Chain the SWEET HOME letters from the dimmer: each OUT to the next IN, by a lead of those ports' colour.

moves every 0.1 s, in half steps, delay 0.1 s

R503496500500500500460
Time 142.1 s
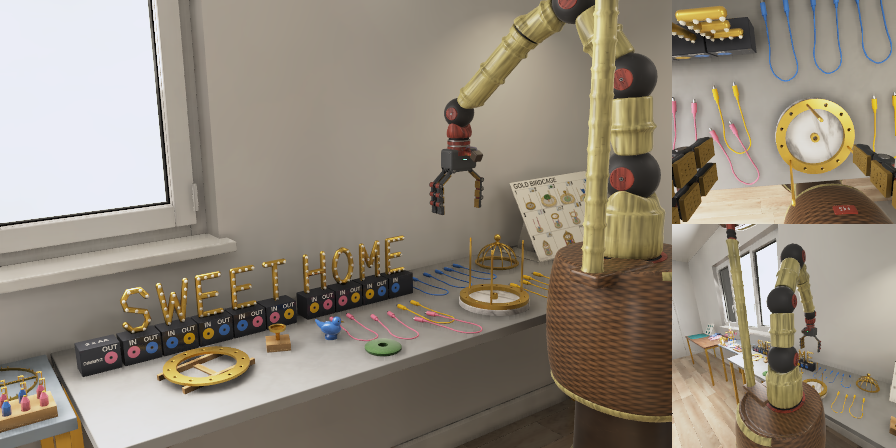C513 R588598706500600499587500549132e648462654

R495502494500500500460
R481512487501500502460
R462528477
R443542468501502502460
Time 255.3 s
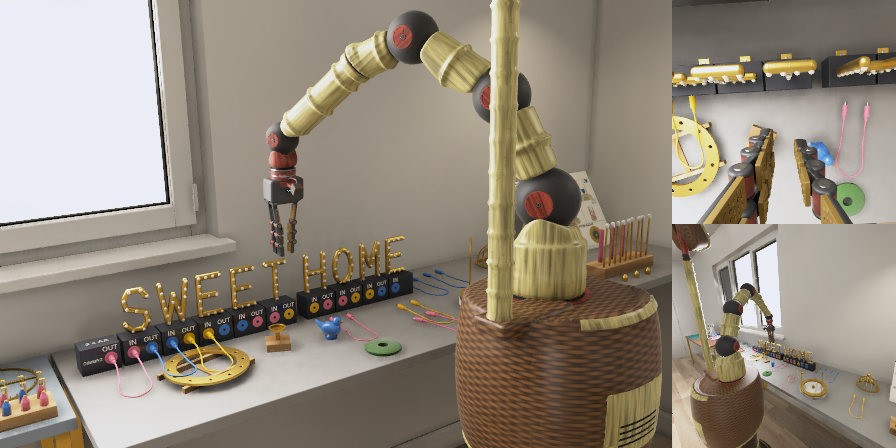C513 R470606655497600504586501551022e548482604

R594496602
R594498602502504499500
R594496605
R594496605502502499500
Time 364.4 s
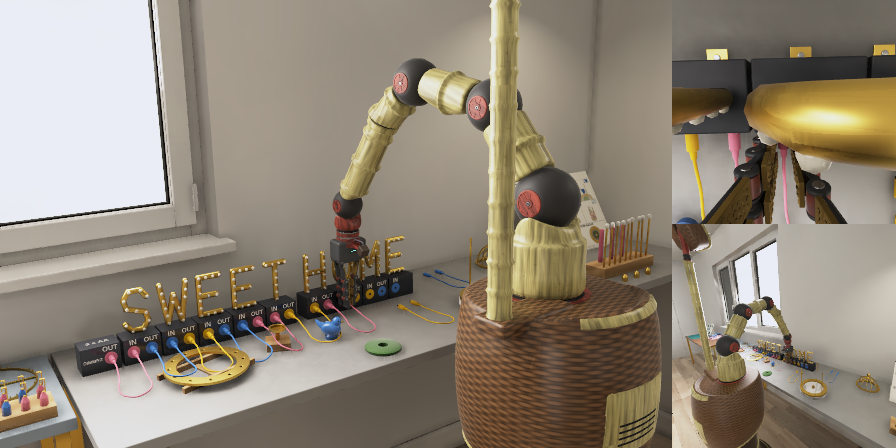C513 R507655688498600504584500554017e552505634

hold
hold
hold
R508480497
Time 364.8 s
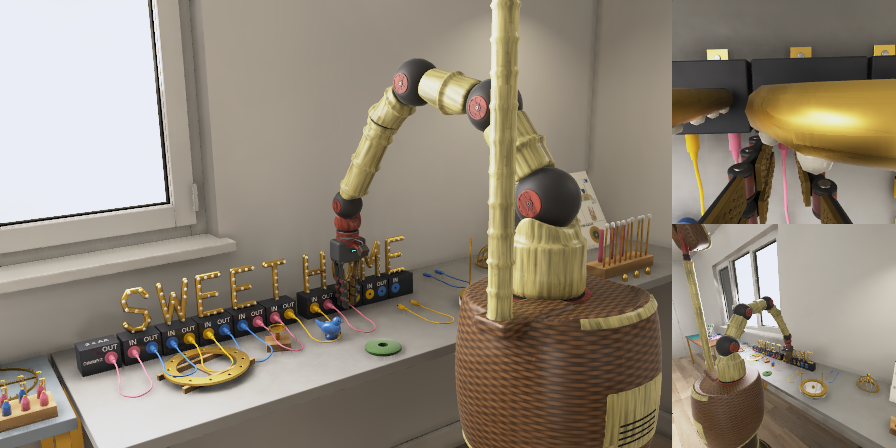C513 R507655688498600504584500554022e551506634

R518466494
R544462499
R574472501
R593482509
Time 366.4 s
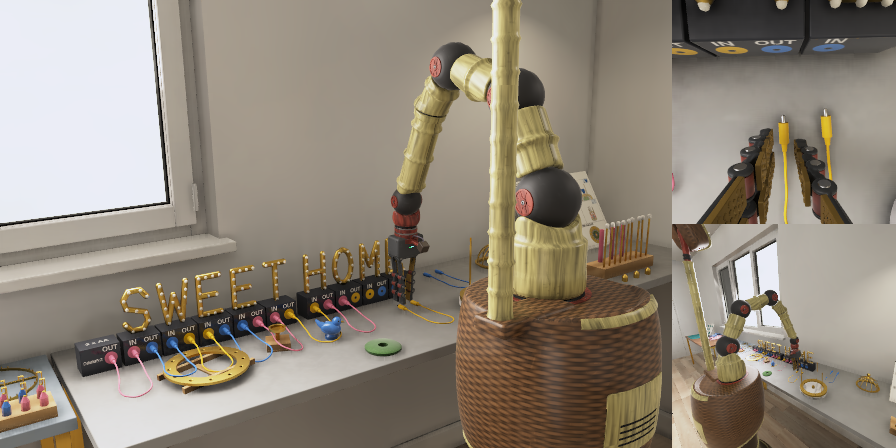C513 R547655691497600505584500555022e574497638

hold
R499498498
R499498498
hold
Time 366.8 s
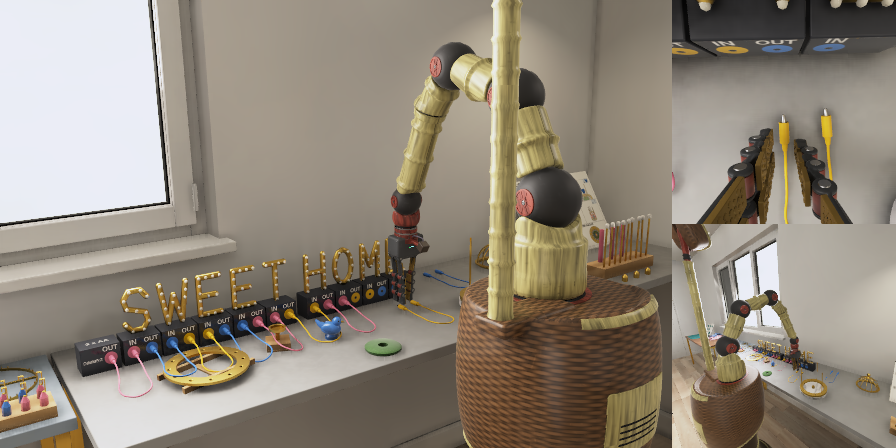C513 R547655691498600505584500555022e573497638

hold
R503512498
R505528496
R505536496498500501500
R502530499
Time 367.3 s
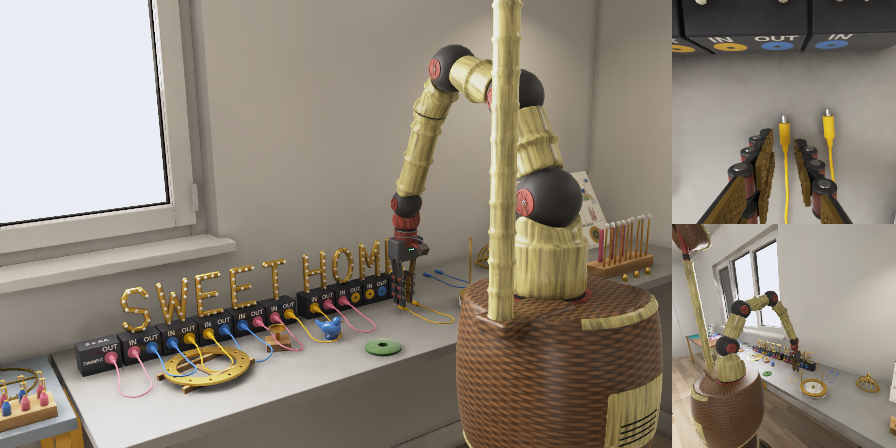C513 R547658691498600504584500555022e573499639

R502516499
hold
hold
R503502498501500502479
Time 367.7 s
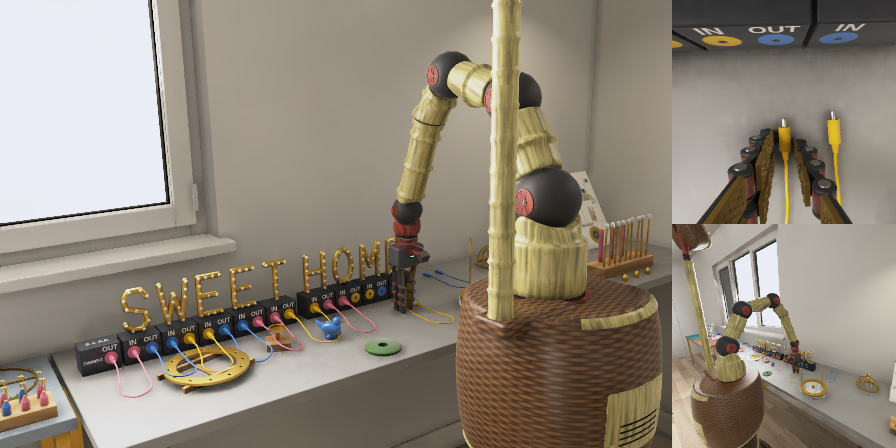C513 R547662691497600504584501555022e572502641

hold
hold
hold
hold
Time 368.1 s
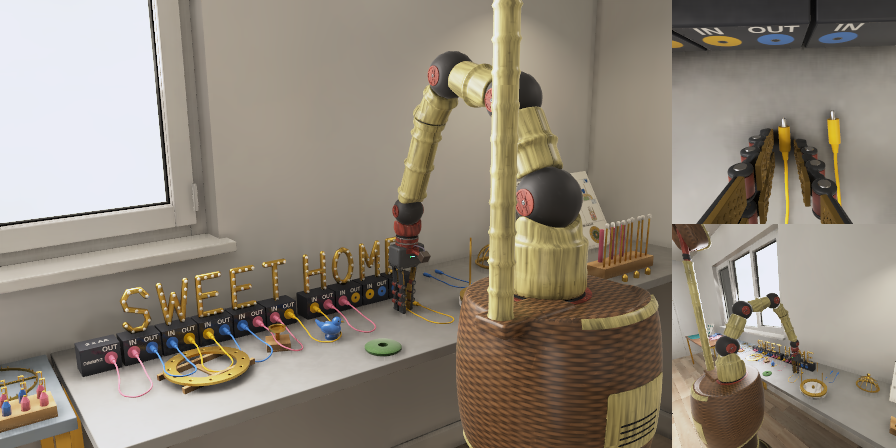C513 R547662691496600504584501555021e573502641

hold
hold
hold
hold
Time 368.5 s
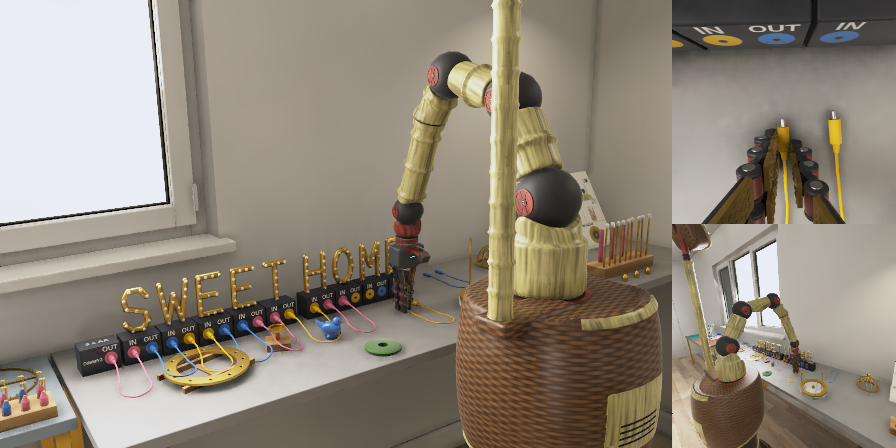C513 R547662691496600504584501554011e572502641

hold
hold
hold
R502482499
R493466498
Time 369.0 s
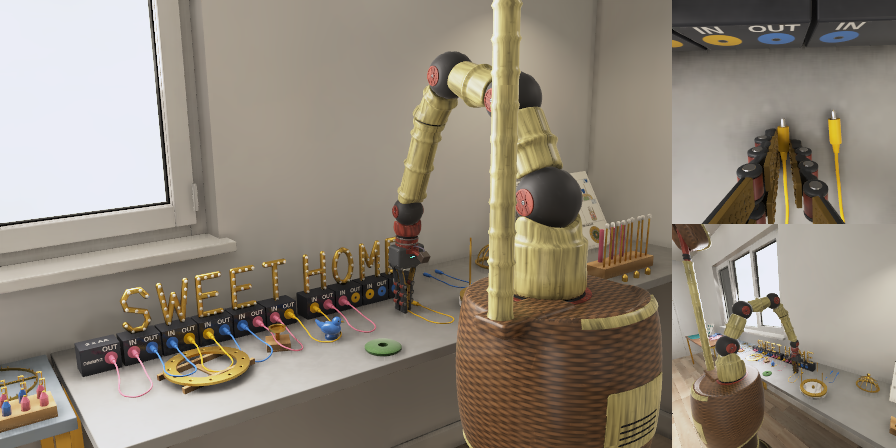C513 R547662691496600504584501554010e572502641

R470450498
R445450494
R419464494
R405484492499500498500
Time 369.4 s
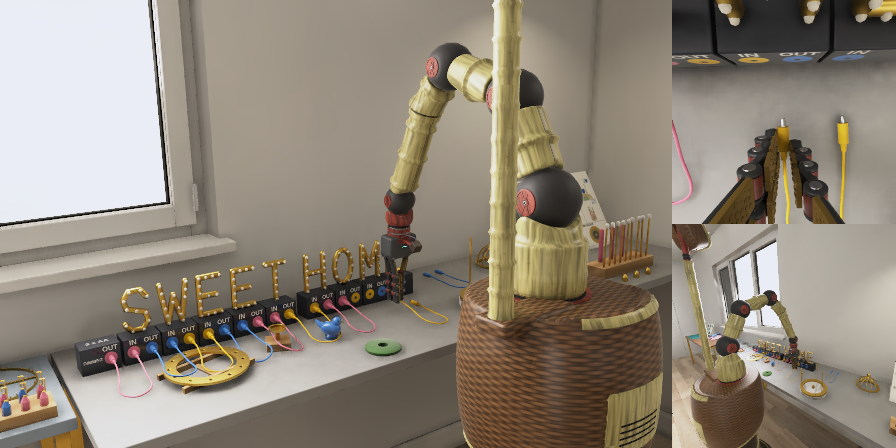C513 R540653691496600505584501555010e571498637

R405498492
R415500498
R443506501
R468512507
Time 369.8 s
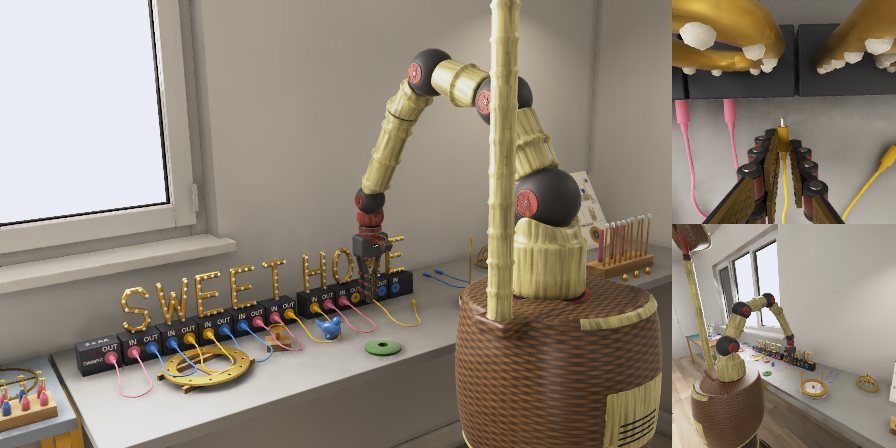C513 R521653690498600504584500555010e560500635

R489510506
R498502504
hold
hold
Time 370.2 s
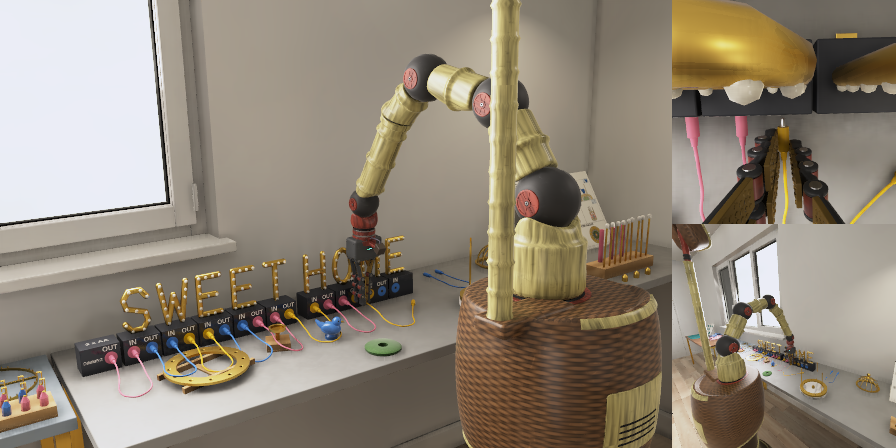C513 R518655691497600504584500555010e558503636

hold
hold
hold
R504496499
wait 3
R501498504500502500500
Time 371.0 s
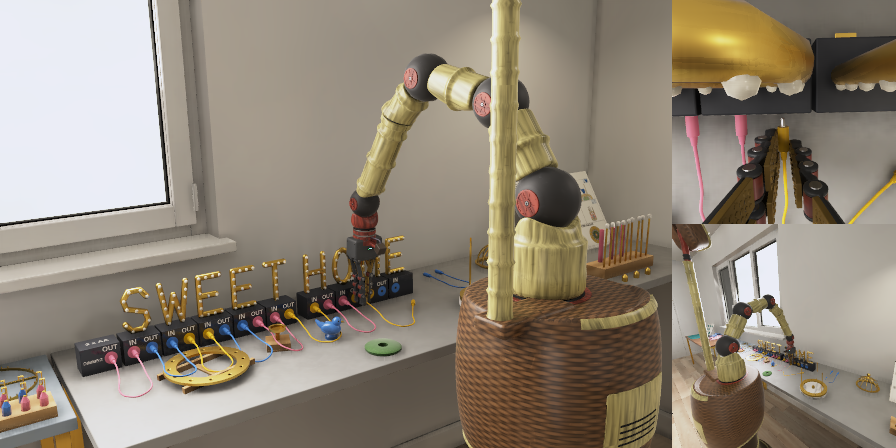C513 R518655691497600504584500555010e558503636

R499498508
R497496512
R495496514
R496494511
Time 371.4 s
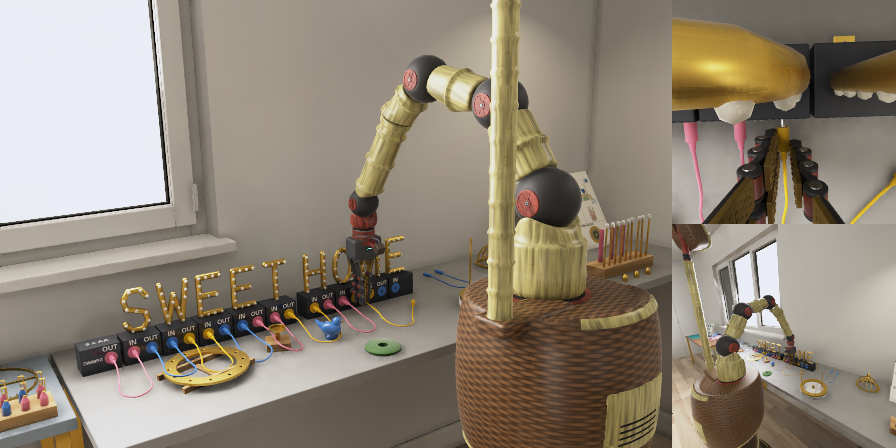C513 R518655692497600504584500554010e558504637

R496492511
R495492514
R492490516
R492490519
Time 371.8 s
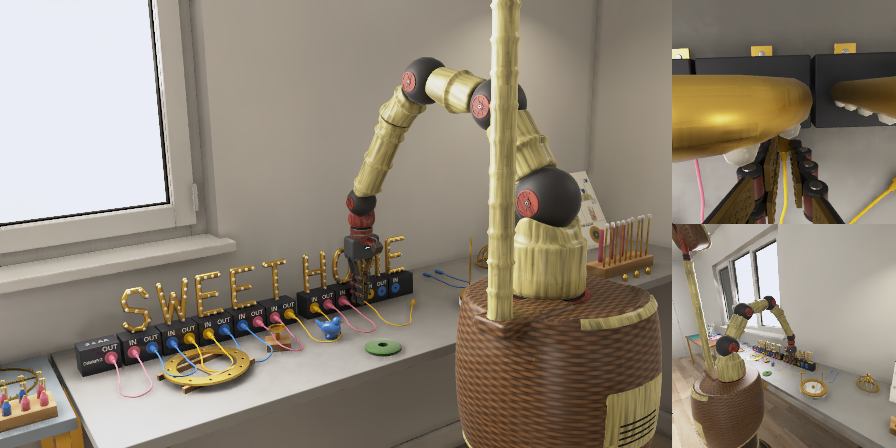C513 R517655694498600503584500554010e557505637

R490488520
hold
hold
R497492510
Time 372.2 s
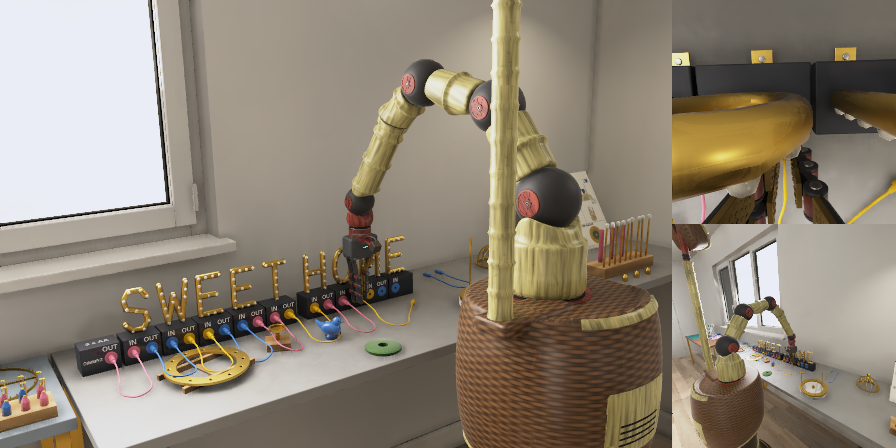C513 R516655695498600502584500554010e556506638

R501494504
R504496499
R506496495
R508496494
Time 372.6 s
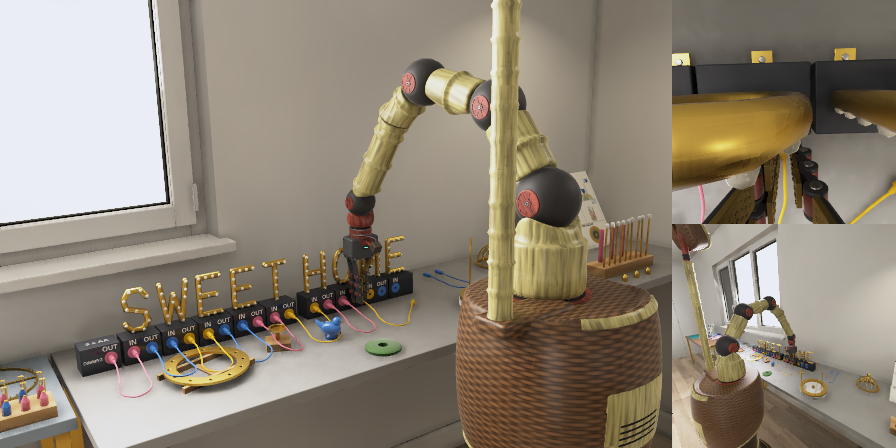C513 R516655695497600503584500554010e557506638

hold
hold
R503496498500500500500
hold
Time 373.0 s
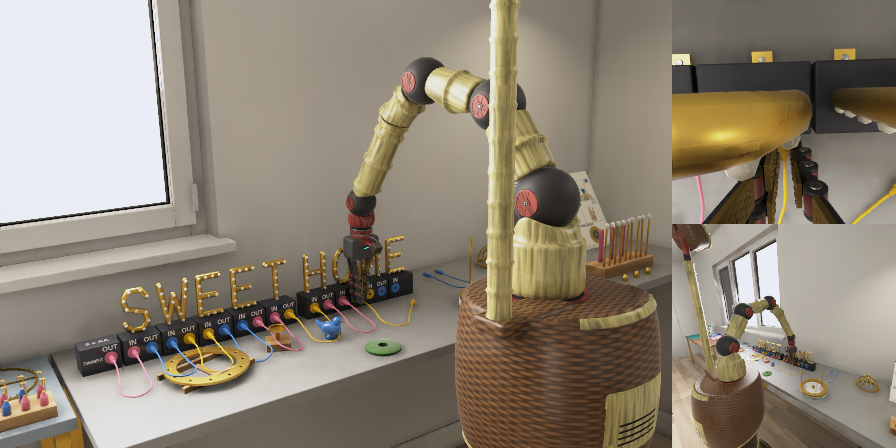C513 R516655695497600504584500554010e557505637

hold
hold
R502496499
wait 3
R503496498500500500512
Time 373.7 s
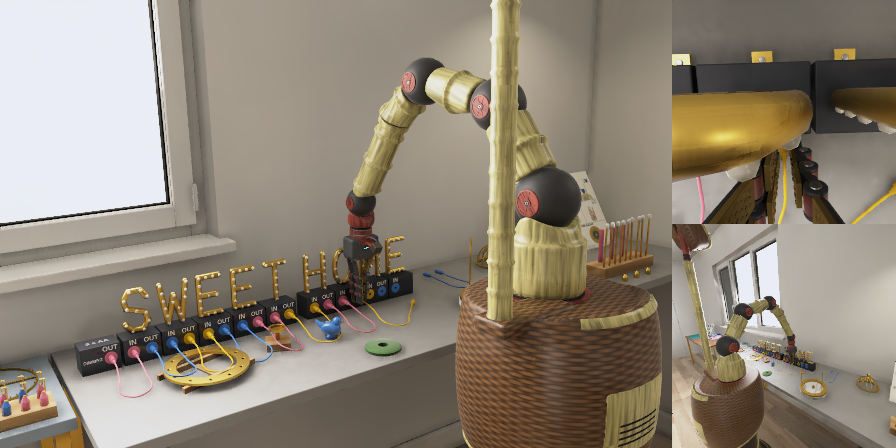C513 R516655695497600504584500554010e557505637

R506496498
R508496497
hold
hold
hold
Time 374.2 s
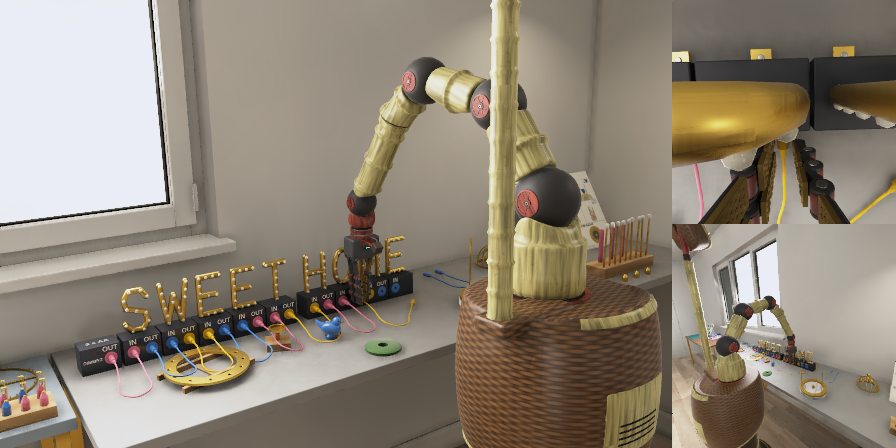C513 R517655694497600504584500554022e557505637

hold
hold
R503492498
R508478497
R518464497500504500500
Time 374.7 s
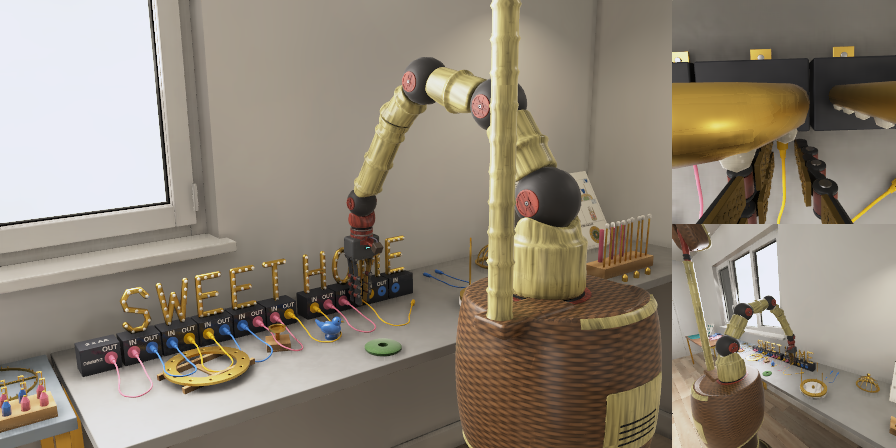C513 R517655694497600504584500554023e557505637

R541456501500520500500
R566460504500538500500
R587474511500554500500
R597490514500562500500
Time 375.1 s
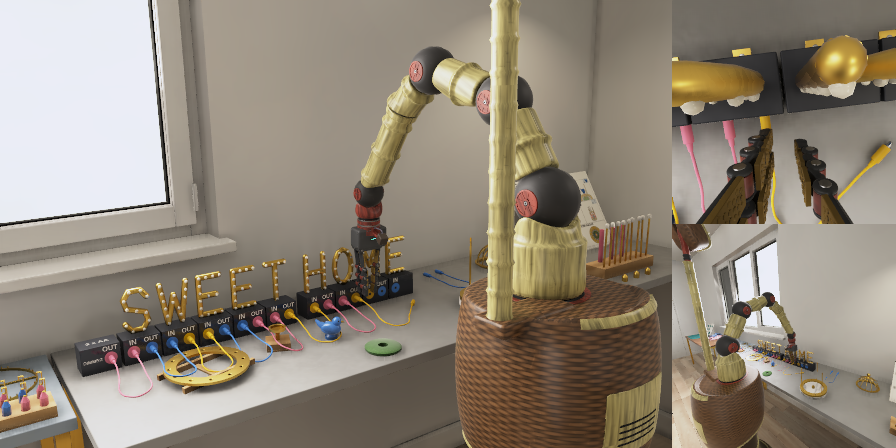C513 R524648694498600505591500542023e563498635

R598498515500566500500
R596500516500564500500
R589512514500558500500
R577528511500546500500
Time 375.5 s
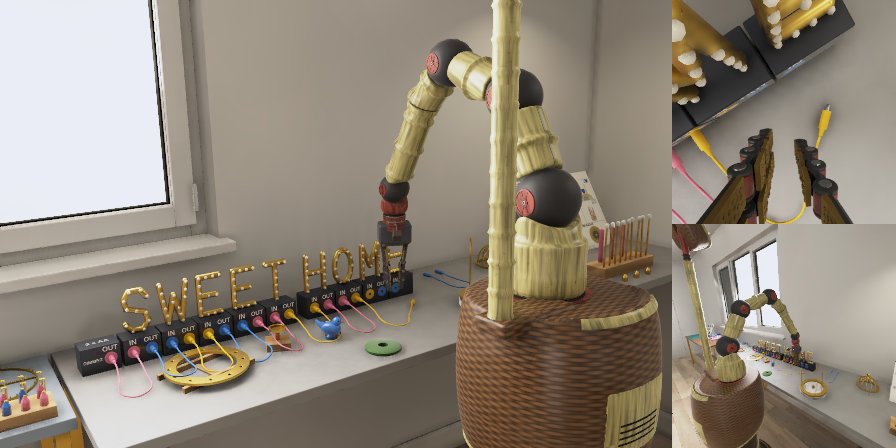C513 R543647698499600505600501499023e572495637

R548536506499528498500
R521536501
R506522498
hold
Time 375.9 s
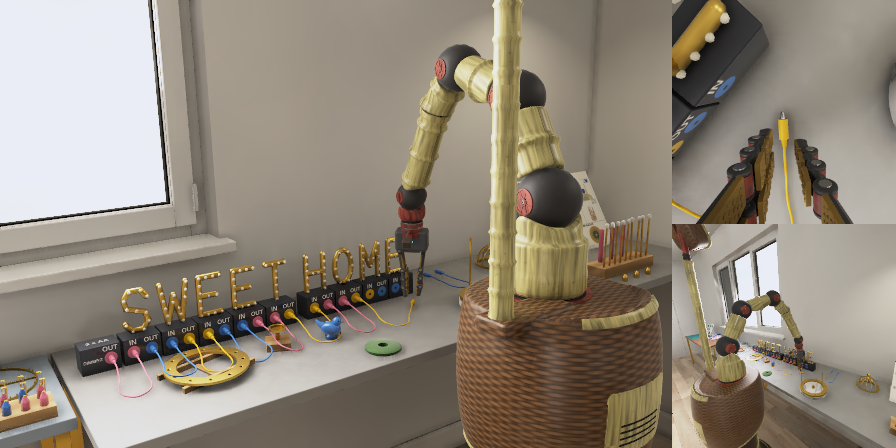C513 R554654699501600504597500476023e576499641

hold
hold
hold
hold
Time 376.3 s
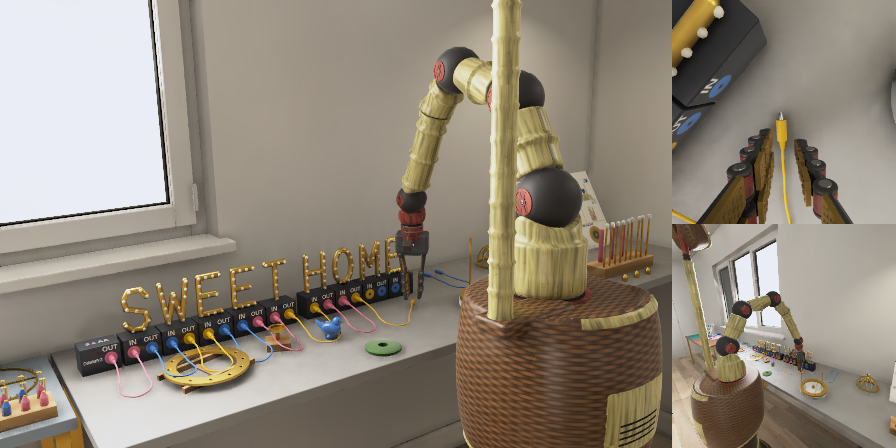C513 R554655699501600504597500477023e576500642

R500498500
R499498498
R499496498
hold
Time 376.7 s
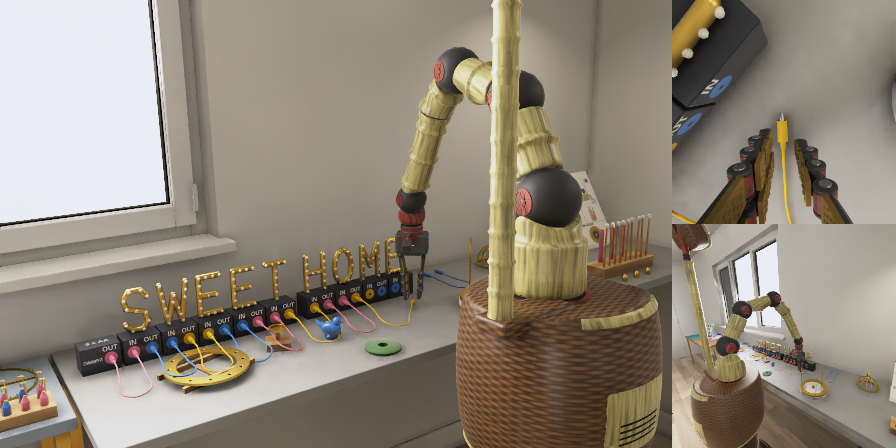C513 R554655699501600504597500477023e576500642

hold
hold
R502512499
R500526500503500500500
R500532500
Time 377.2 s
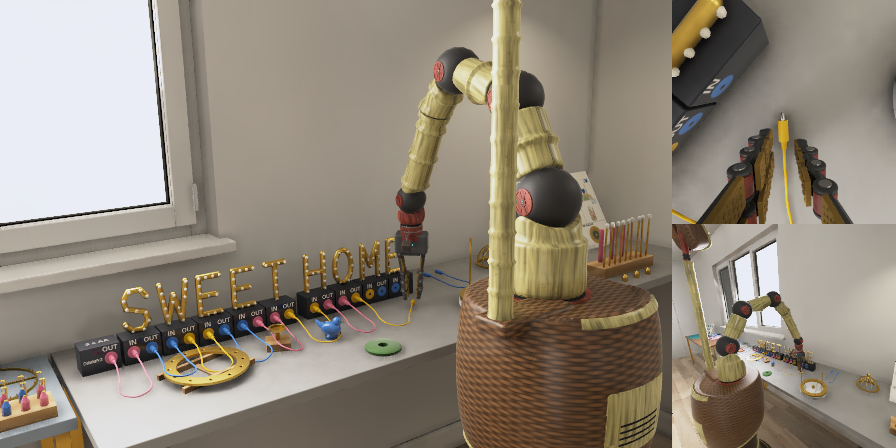C513 R554656699501600505597500477023e576500642

R500526500501498502500
hold
R503504498
R502500499
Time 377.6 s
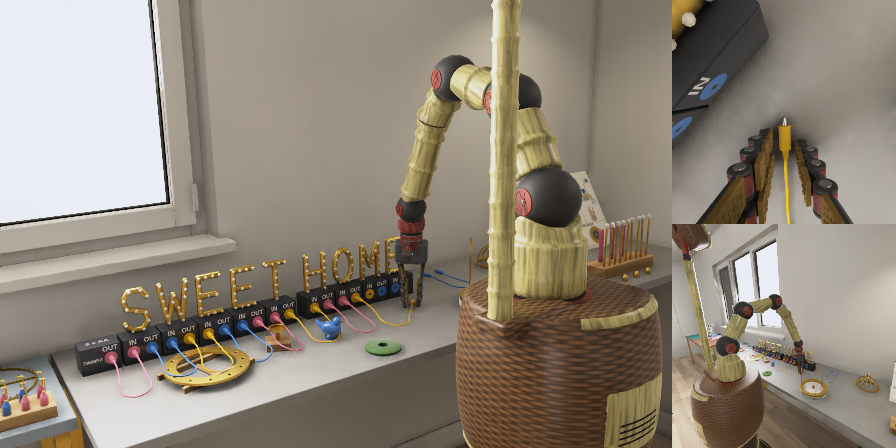C513 R554661700500600505597501478023e575504644

R502500499502500499477
hold
hold
hold
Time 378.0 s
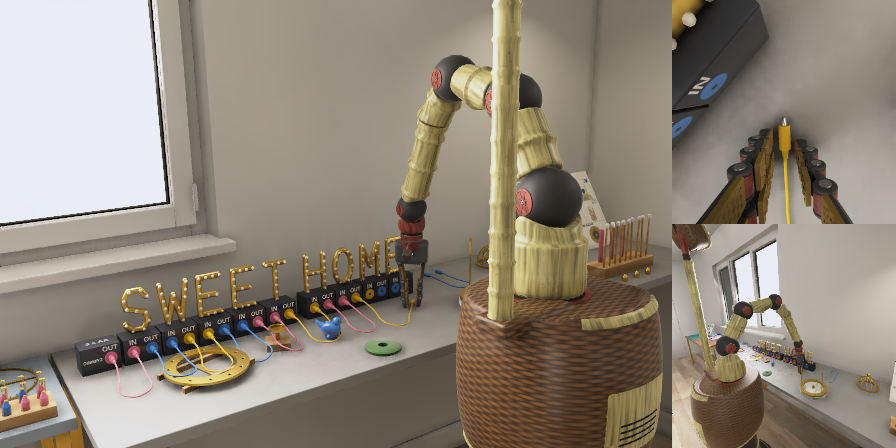C513 R554661700501600506597501478022e575504644

hold
hold
hold
hold
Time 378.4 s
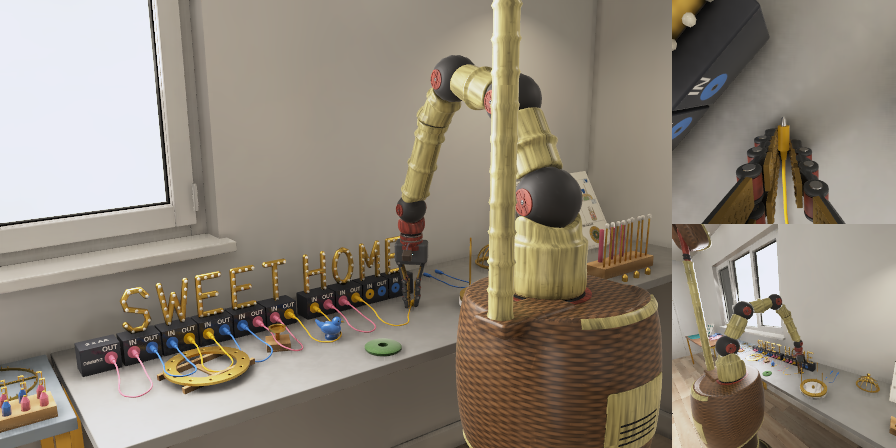C513 R554662700501600506597501478011e575504644

hold
hold
R498478497
R490458497500496500500
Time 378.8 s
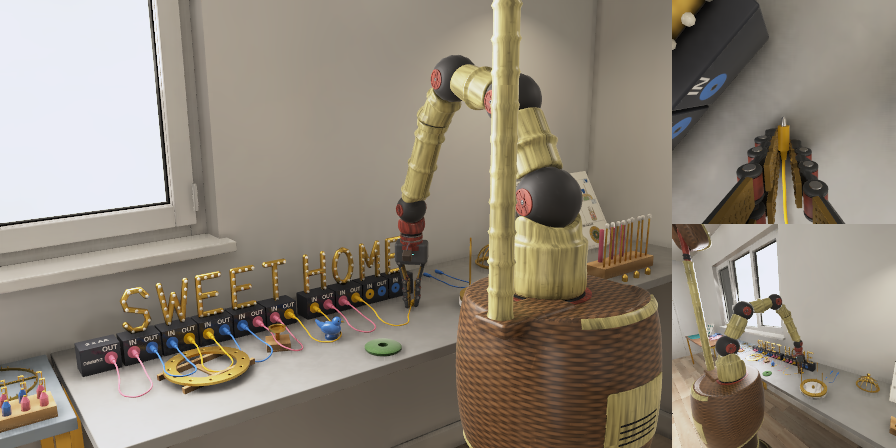C513 R554662700501600506597501478010e575504644

R469448496500478500500
R453458491499456498500
R439476489499438498500
R434488490500430500500
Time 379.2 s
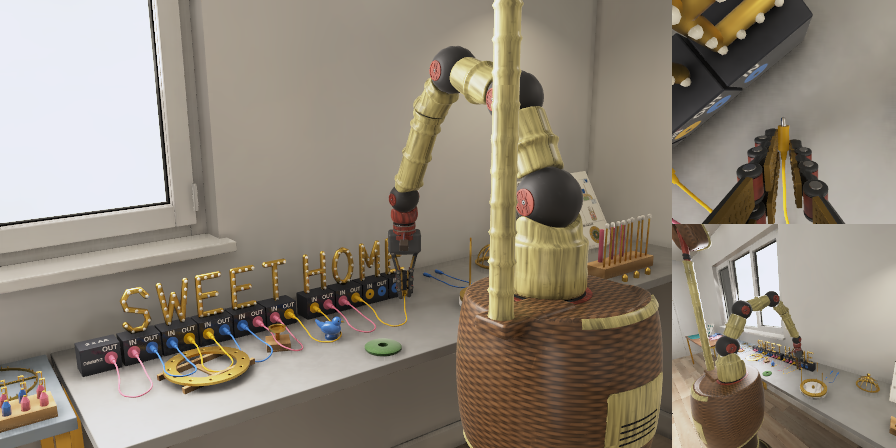C513 R547653699500600506600500498010e573499640

R431496490500428500500
R434498490500432500500
R446506496500448500500
R461512505500466503500
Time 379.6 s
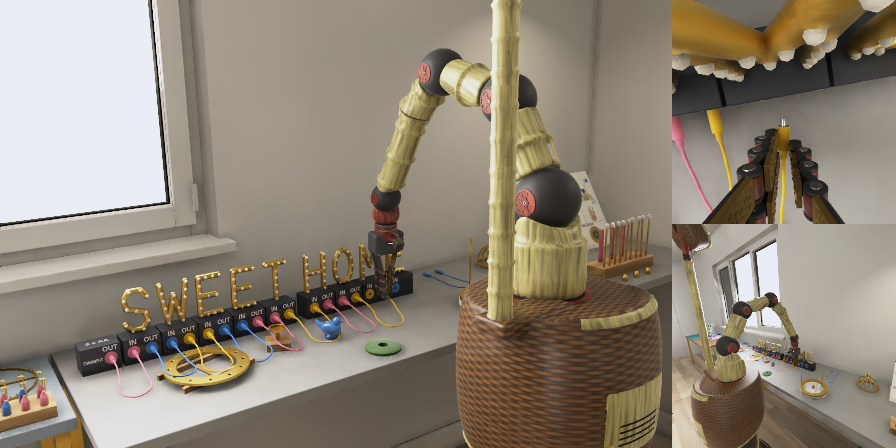C513 R533653697498600505589499545010e567500638

R482510506
R495502504
R502496499500500500500
hold
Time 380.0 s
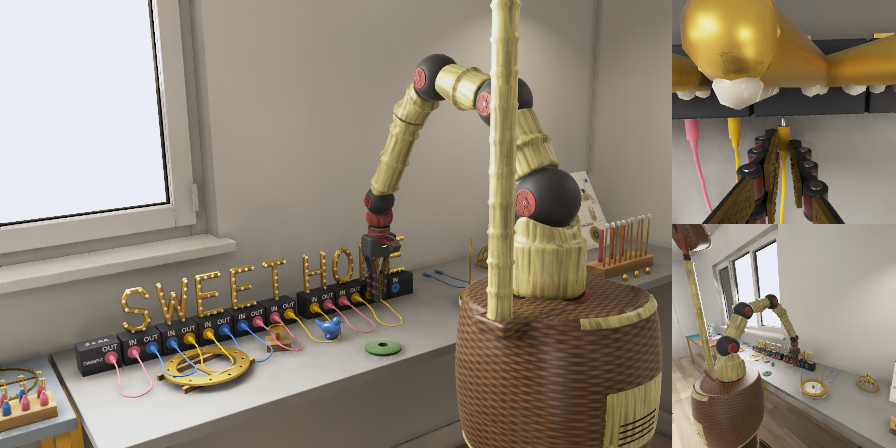C513 R529655698497600505584500554010e564503640

hold
hold
R501498504501500502500
R501498507502500503500
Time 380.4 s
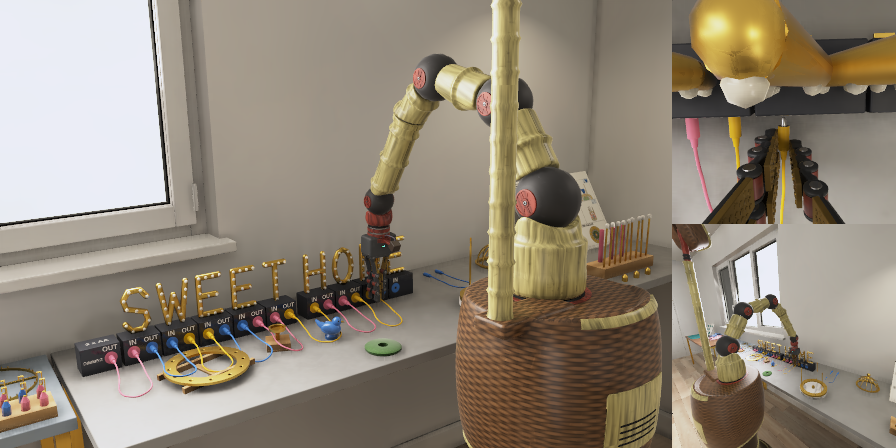C513 R529655698497600505584500554010e564503640

R497498510
R495496509
R495494509
R494494512
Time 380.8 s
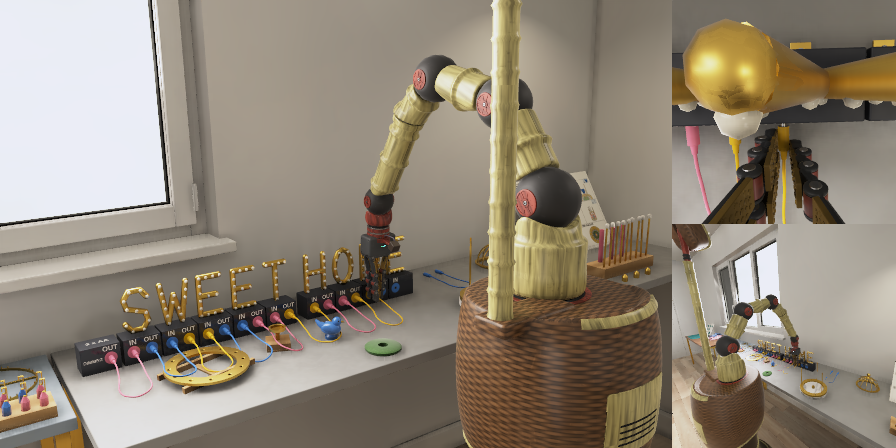C513 R528655700496600505584500554010e564504640

R494492515
R491490517503500500500
R489490521
R488490524
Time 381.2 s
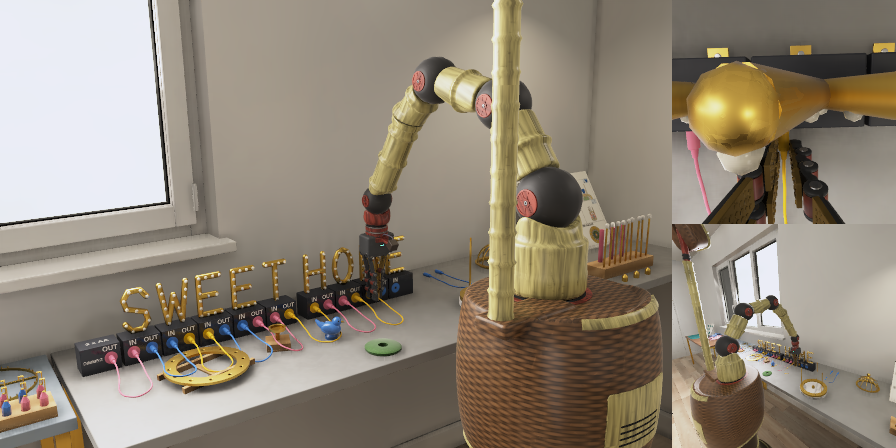C513 R527655700497600504584500554010e563505641

R489490521
R492490516
R496492511
R498494504
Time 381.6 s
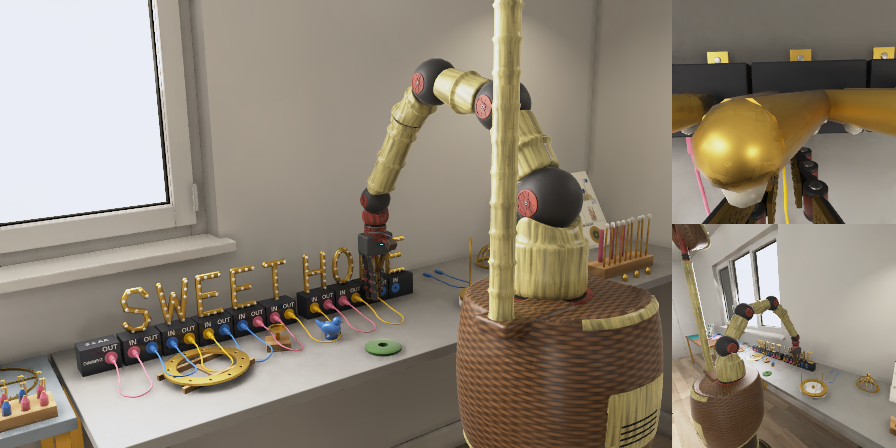C513 R527655701498600504584500554010e563506642

R502496499
R505498496
R505498494
hold
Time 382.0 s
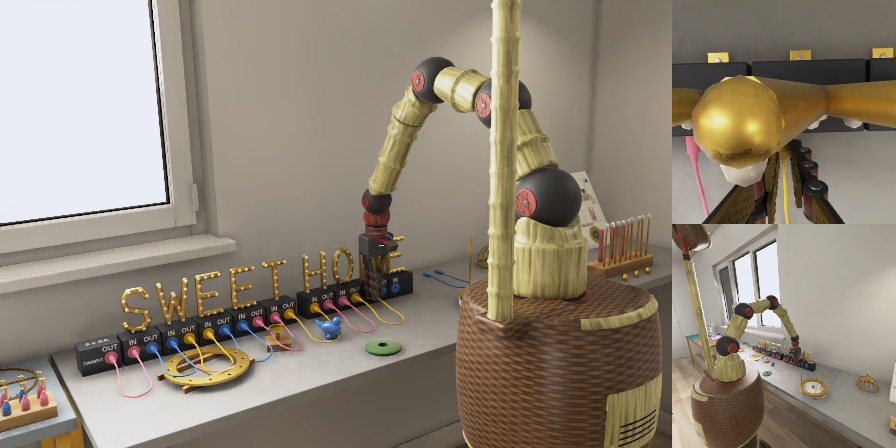C513 R527655701496600506584500554010e563505641

R505496496
hold
R505496496500500500512
hold
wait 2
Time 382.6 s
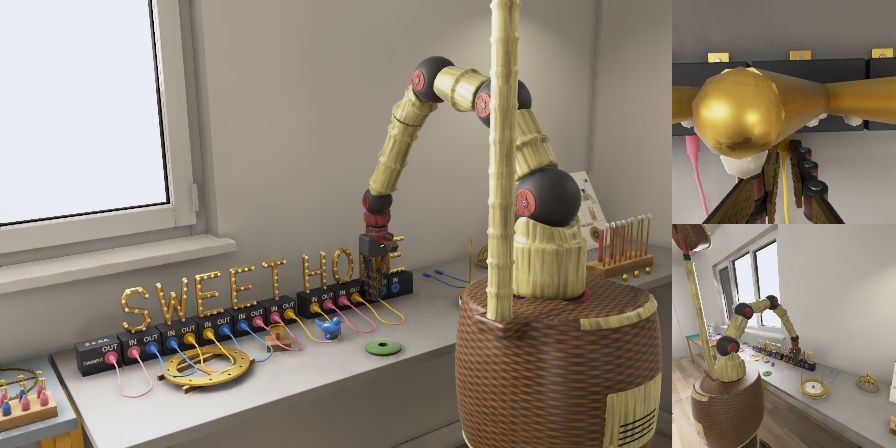C513 R527655701496600507584500554010e563504640

hold
hold
hold
R502496499
hold
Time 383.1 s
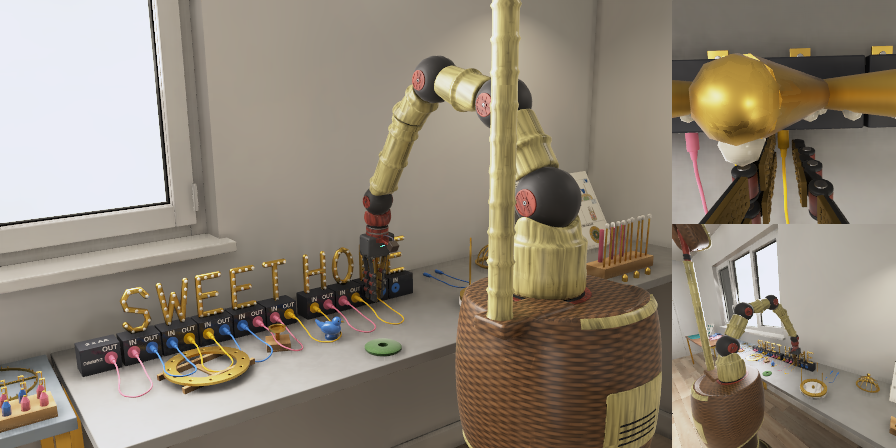C513 R527655701496600506584500554021e564504640

hold
hold
hold
hold
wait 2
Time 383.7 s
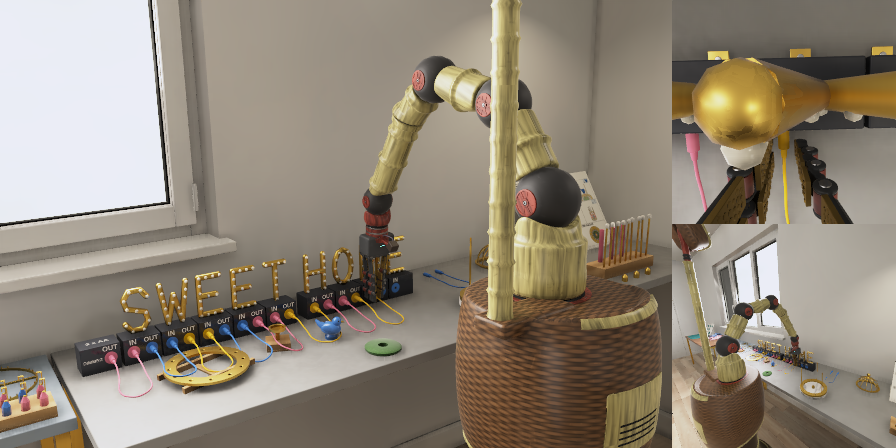C513 R527655701496600506584500554023e563504640

R503496500
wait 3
R505482494
R509466488
R517446477
R524438466
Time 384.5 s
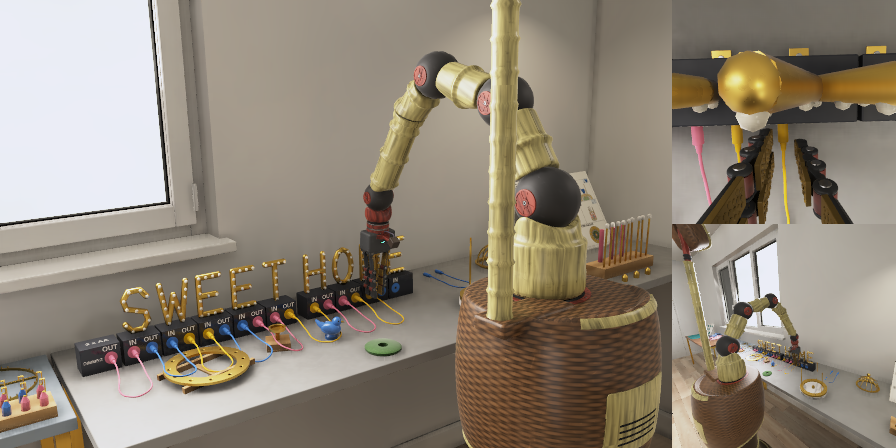C513 R528651700496600507584500554023e564502639

R530438457
R532446453
R527462459
R519474472
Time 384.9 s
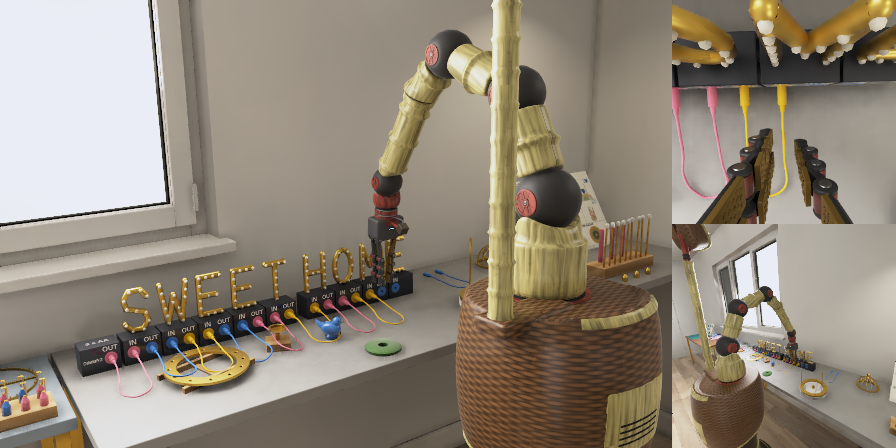C513 R534640691496600507584500554023e570491630

R512486486
hold
hold
hold
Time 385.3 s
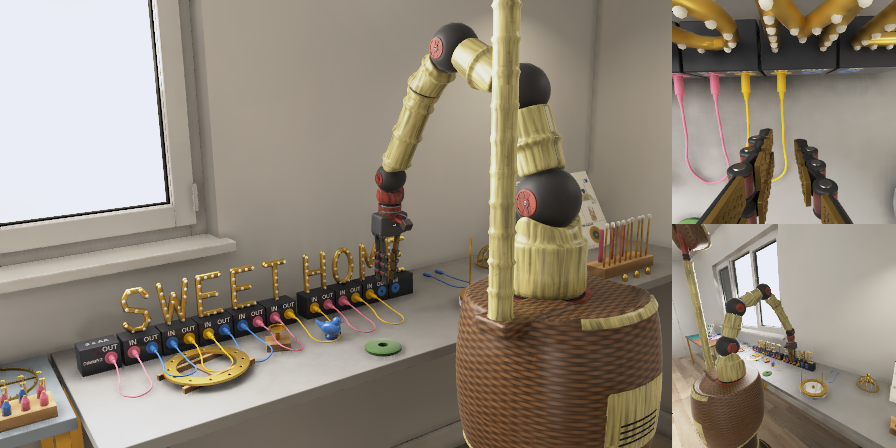C513 R536638688496600507584500554023e572487627

B500496500
B500485500
B500470500
B499455499
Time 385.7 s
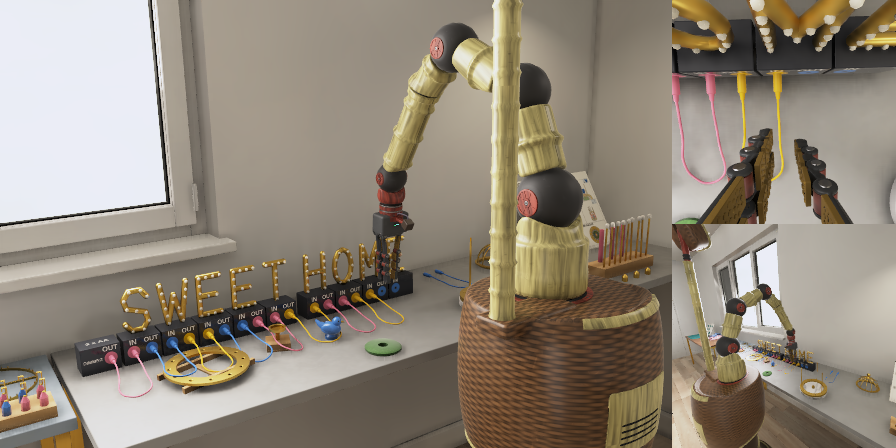C513 R538638690497600507584499554023e573487629

B499445499
B499440499
B499442499
B499449499
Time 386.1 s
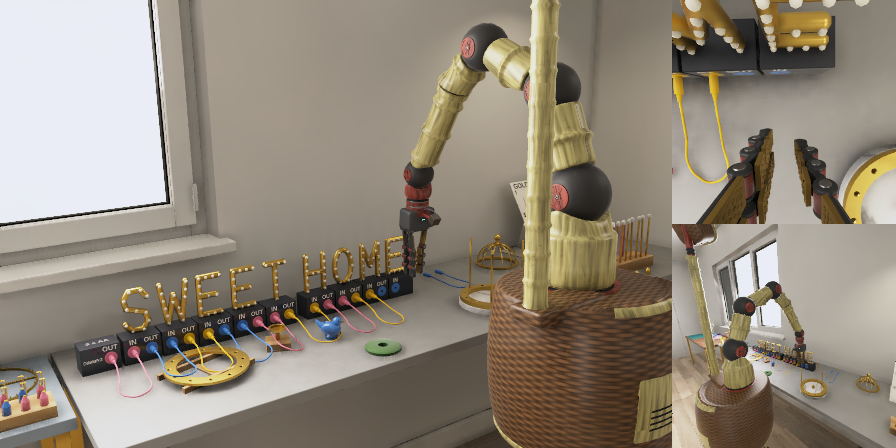C513 R559638703496600506584500554023e591487640

B499461500
B500476500
hold
hold
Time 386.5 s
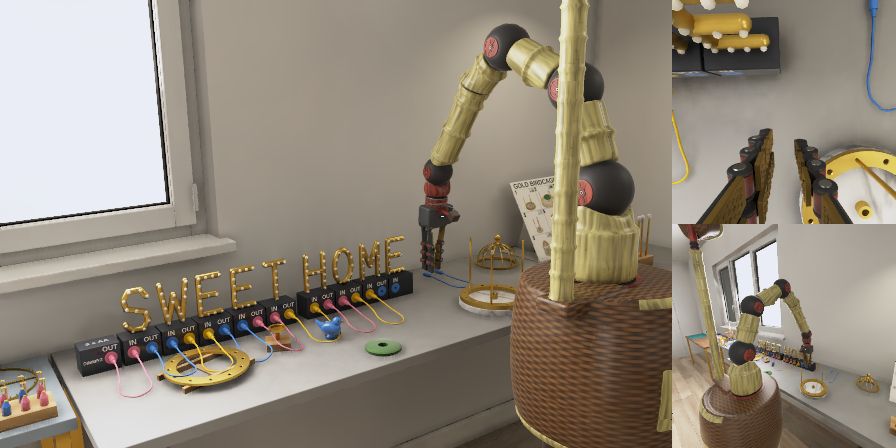C513 R571638710496600506584500554023e605487648

hold
hold
hold
hold
